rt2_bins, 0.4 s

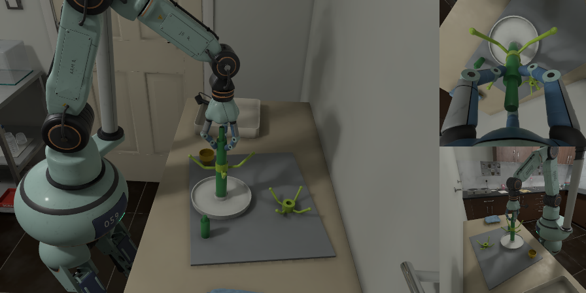R 330 220 224, 0 -2 -100, 69 72 -2, 23, tips 0 -20 144, 17 10 144, -17 10 144. Base. Camera 725 -581 818, -37 74 -56, 89 45 0

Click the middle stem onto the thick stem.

0 128 128 129 128 128 128 212 128 104 141 156 144 149 100 145 149 128 128 128
